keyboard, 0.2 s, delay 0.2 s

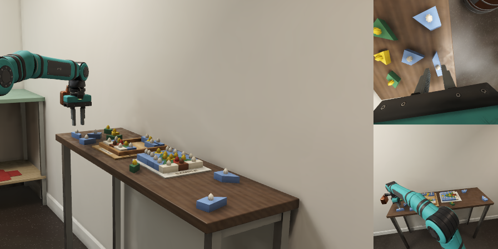R -469 366 1872, 1 100 0, -81 0 -59, 28. Camera 437, 0 19 98, 100 -3 0

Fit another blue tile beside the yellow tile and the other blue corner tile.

-
